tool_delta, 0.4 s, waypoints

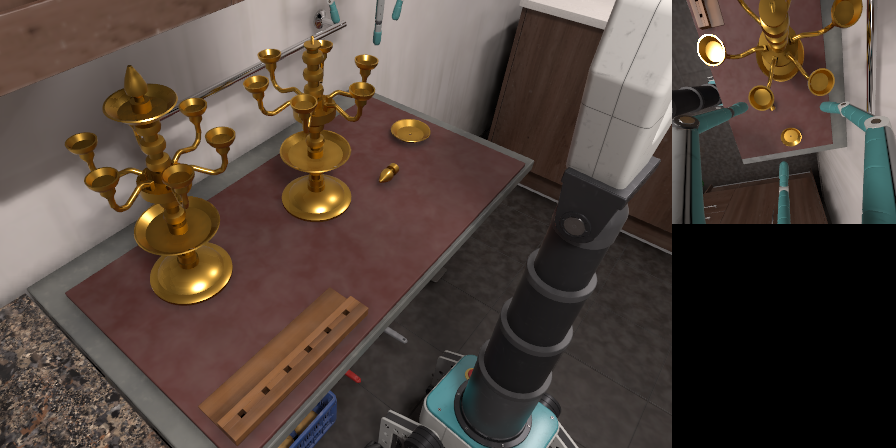R 68 413 970, 0 100 0, -15 0 99, 123, tips 0 -68 199, 59 34 199, -59 34 199. Base. Camera 791, 0 70 71, 100 -1 0

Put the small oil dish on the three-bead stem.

R417570627500499514501t500500500i500500500m500500500 B500500500
